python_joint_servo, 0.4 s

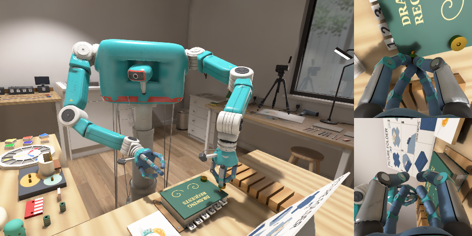R joints 29 12 -68 77 -73 -39 -31, 499 38 109, 88 48 -3, -33 55 -77, 20, tips 0 -17 123, 17 0 123, 0 17 123, -17 0 123. L joints 68 39 -84 64 86 -67 94, 546 256 82, 0 1 -100, -56 -83 0, 0, tips 0 10 123, 13 0 124, 0 -1 117, -14 0 124. Torso joints 557. Base. Camera 1086 -28 477, -94 20 -29, 19 98 5
right.servo_j([0.500, 0.215, -1.188, 1.344, -1.267, -0.683, -0.546])
right.gripper.move(0.020)
right.move_thumb(0.000, -0.017, 0.123)
right.move_index(0.017, 0.000, 0.123)
right.move_middle(0.000, 0.017, 0.123)
right.move_ring(-0.017, 0.000, 0.123)
left.servo_j([1.189, 0.682, -1.472, 1.109, 1.503, -1.177, 1.647])
left.gripper.move(0.000)
left.move_thumb(0.000, 0.010, 0.123)
left.move_index(0.013, 0.000, 0.124)
left.move_middle(0.000, -0.001, 0.117)
left.move_ring(-0.014, 0.000, 0.124)
torso.move(0.557)
base.move(0.000, 0.000, 0.000)

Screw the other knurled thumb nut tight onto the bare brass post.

right.move_middle(0.000, 0.016, 0.123)
left.servo_j([1.183, 0.657, -1.472, 1.083, 1.496, -1.171, 1.645])
left.move_thumb(0.000, -0.001, 0.117)
left.move_index(-0.004, 0.000, 0.114)
left.move_ring(0.003, 0.000, 0.114)
